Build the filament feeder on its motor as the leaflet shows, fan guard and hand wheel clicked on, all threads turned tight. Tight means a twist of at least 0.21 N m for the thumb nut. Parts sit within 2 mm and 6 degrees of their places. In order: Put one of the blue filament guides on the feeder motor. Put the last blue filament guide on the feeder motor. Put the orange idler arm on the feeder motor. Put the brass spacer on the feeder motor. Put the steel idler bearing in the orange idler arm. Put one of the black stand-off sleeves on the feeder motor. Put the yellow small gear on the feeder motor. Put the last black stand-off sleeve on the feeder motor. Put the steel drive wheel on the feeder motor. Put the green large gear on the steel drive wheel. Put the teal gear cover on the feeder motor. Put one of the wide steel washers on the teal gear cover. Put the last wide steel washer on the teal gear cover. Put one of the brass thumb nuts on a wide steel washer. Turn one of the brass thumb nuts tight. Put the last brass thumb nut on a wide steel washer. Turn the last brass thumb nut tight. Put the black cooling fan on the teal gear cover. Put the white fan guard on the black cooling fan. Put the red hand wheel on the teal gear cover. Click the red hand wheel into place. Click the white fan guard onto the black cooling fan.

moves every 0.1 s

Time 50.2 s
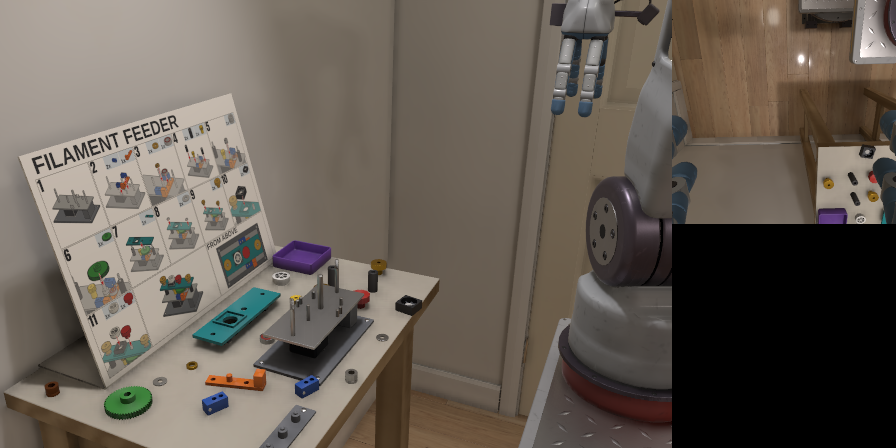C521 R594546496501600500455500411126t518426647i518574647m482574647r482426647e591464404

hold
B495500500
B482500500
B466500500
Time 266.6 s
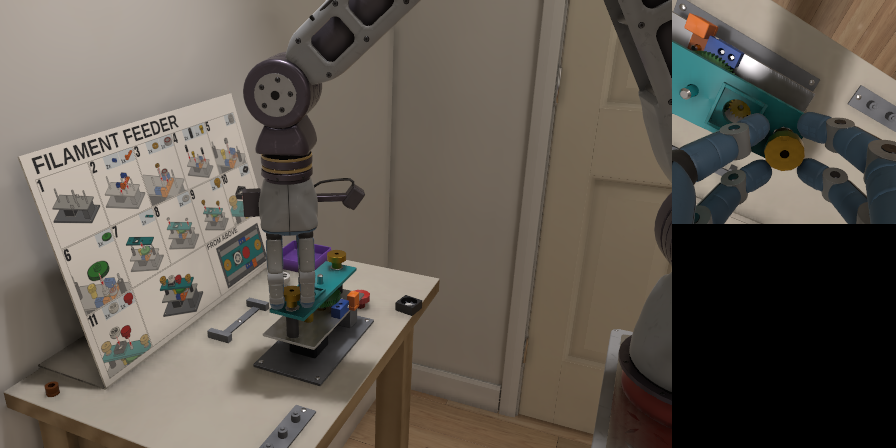C521 R487593434500600500519500402018t518483646i518517646m482517647r482483646e561473420

R500500500500437500500
R500500500500437501500
R500500500500442501500
R500500500500462500500
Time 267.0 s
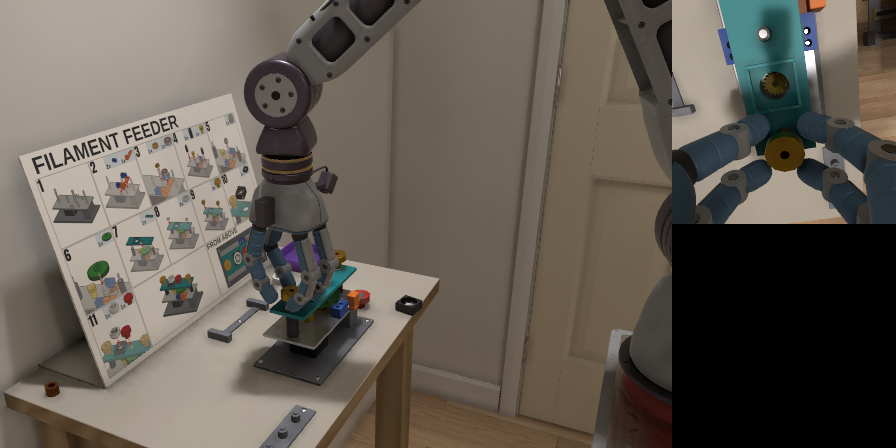C521 R487593434500600500587500451018t518483646i518517646m482517647r482483646e561473420

hold
hold
hold
R500501500500501500500t500503500i500497500m500496500r500503500
R500501500500502500500t500505500i500495500m500495500r500505500
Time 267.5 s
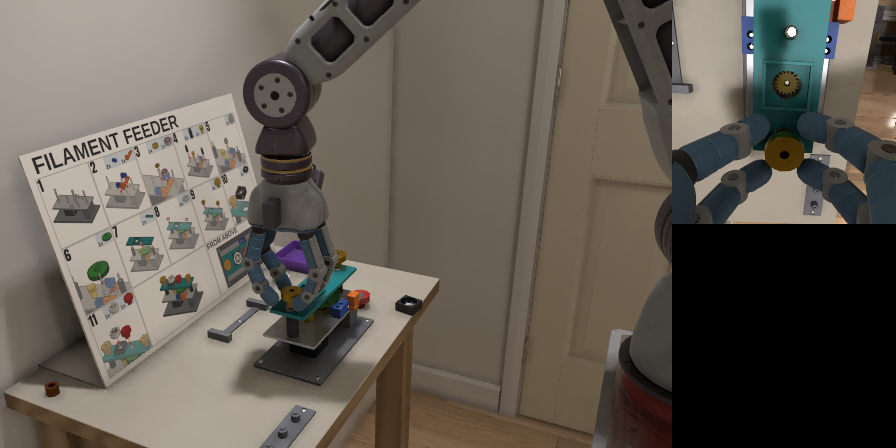C521 R487593434500600500593500463018t518483646i518517646m482517647r482483646e561473420

R500501500500503500500m500495500
R500500500500503500500t500505500i500495500m500495500r500505500
R500500500500503500500t500505500i500495500m500495500r500505500
R500500500500504500500t500505500i500495500m500494500r500505500
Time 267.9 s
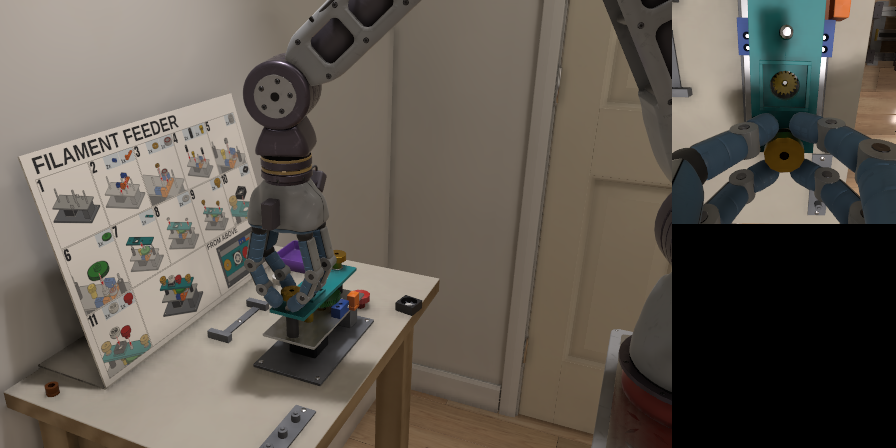C521 R487593434500600500592500460007t518489646i518512647m482512647r482488647e561473420

R500500500500507500500t500505500i500495500m500500499r500505500
R500500500500514500500t500505500i500495500m500501499r500505500
R500500500500533500500t500503498i500496498m500493497r500504498
R500500500500551500500t500509496i500487494m500483494r500513494
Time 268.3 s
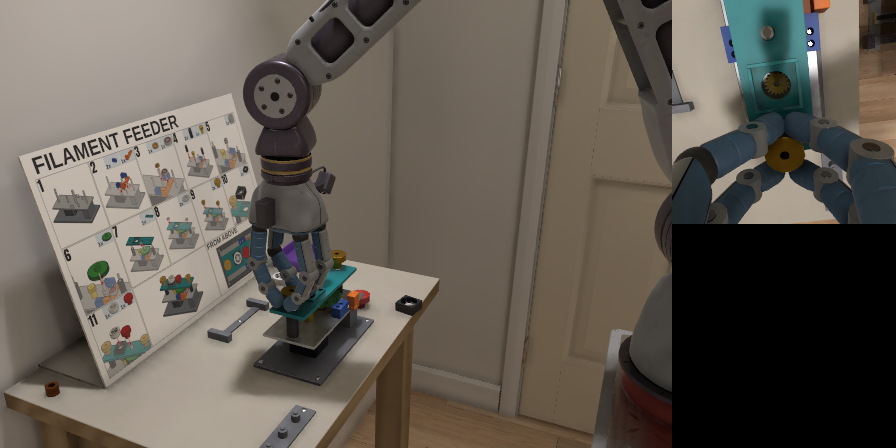C521 R487593434500600500579500439000t518494647i518507647m482510646r482494647e561473420

R500500500500560500500t500513493i500481490m500477490r500518490
R500500501500562500500
R500500501500562500500t500513493i500482490m500479489r500520489
R500499501500563500500t499513493i500481489m500479488r500518489
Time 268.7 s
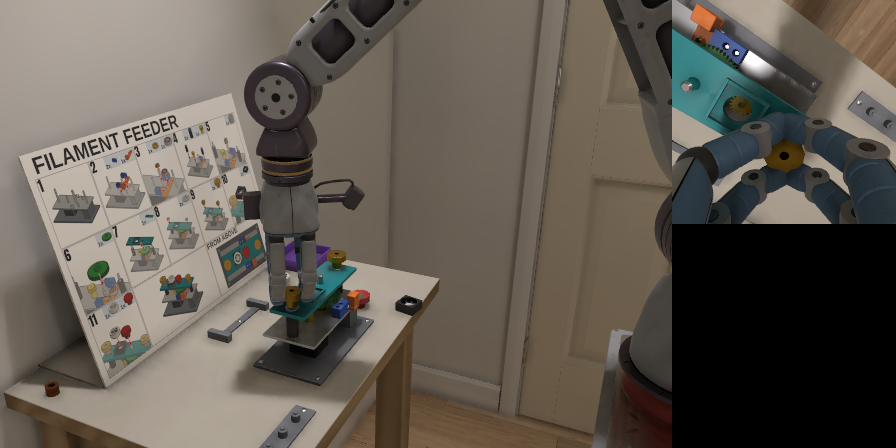C521 R487594434500600500505500400000t519497645i518503645m482504645r482498644e561473420

R500499500500563500500i500480489m500478488r500519489
R500499500500563500500
R500499501500562499500t499514492
R500499501500562499500i500480488m500477487
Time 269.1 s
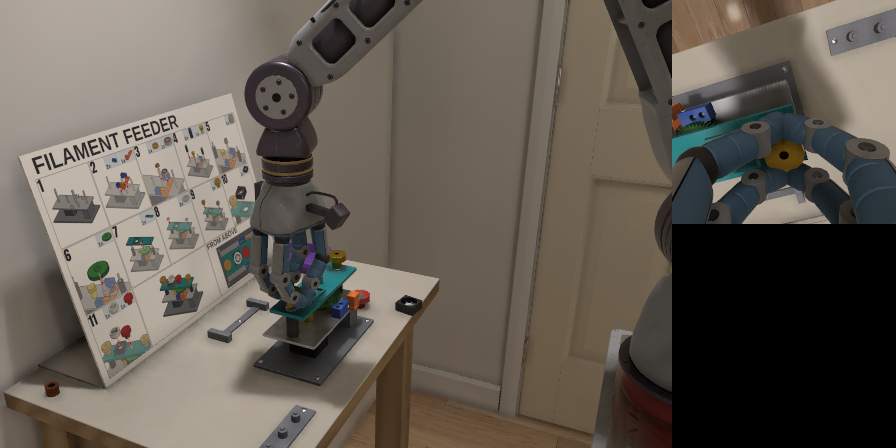C521 R487593434500600500426500433000t520497645i518503645m482504646r482498644e561473420

R500499501500563500500
R500499501500563500500
R500499501500563500500
R500499501500562500500
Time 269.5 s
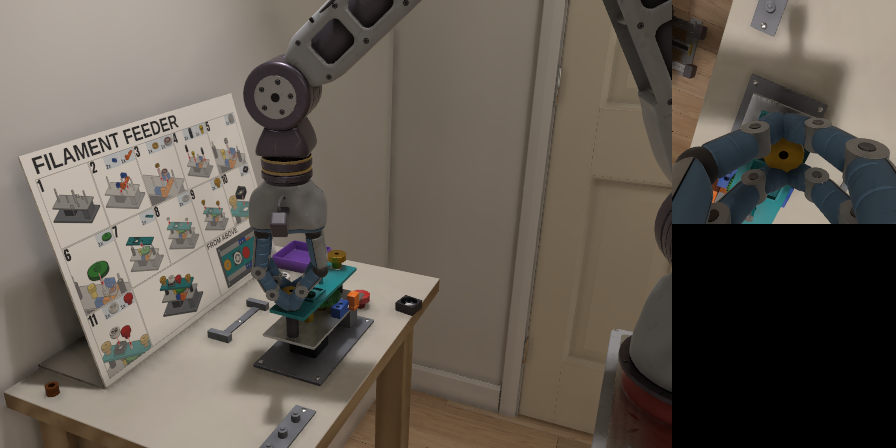C521 R487593434500600500401500515000t520497645i518503645m482504646r482498644e561474420

R500499500500562500500
R500499500500563499500r500520489
R500499500500563499500
R500499501500563500500
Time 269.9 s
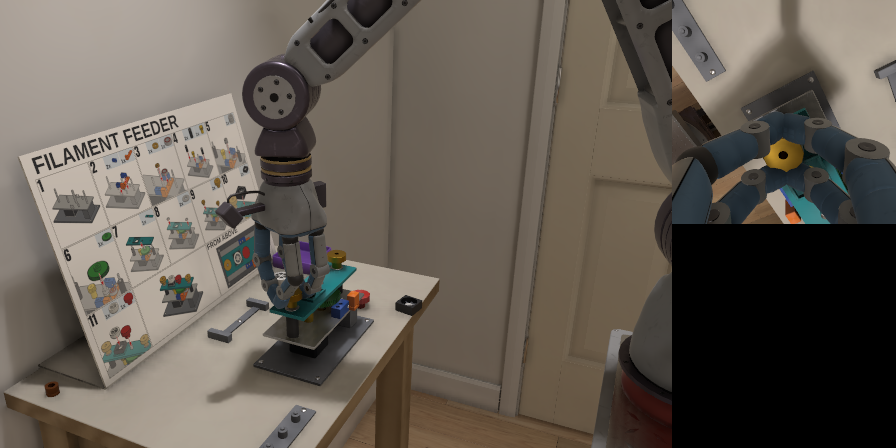C521 R487593434501600500448500586000t520496645i518503645m482504646r482498645e560474420

R500499500501562500500
R500499500501562500500
R500499500500563500500
R499499500500563500500
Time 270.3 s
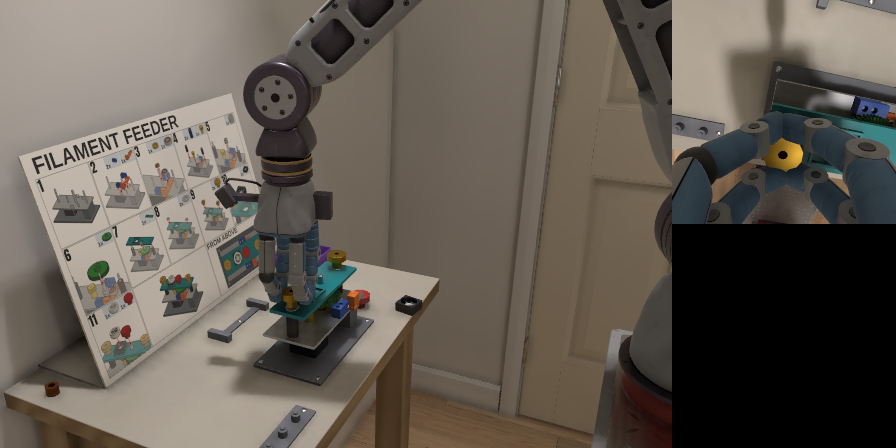C521 R487593434500600500522500597000t520496646i518503645m482503646r482498645e561474420

R499499500500563500500
R499499500500562500500
R499499501500563500500
R499499501500559500500
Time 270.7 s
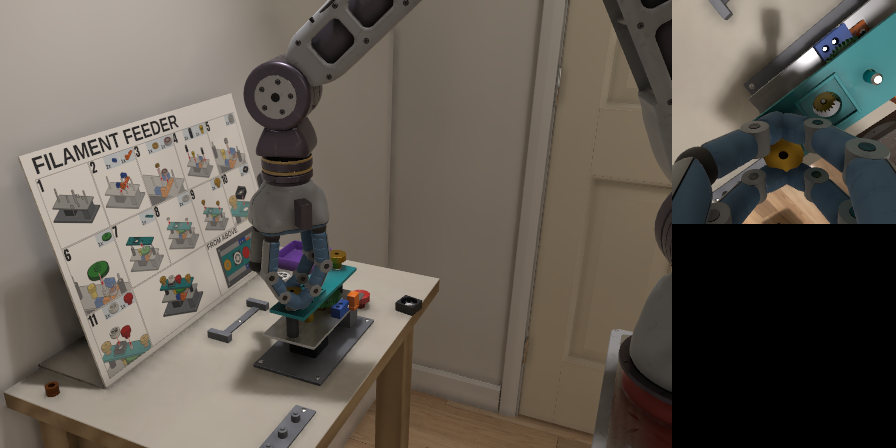C521 R487594434500600499594500534000t520496645i518503645m482504646r482498645e561474420

R499499501501538500500
R499499501500515500500
R499499501500503500500
hold
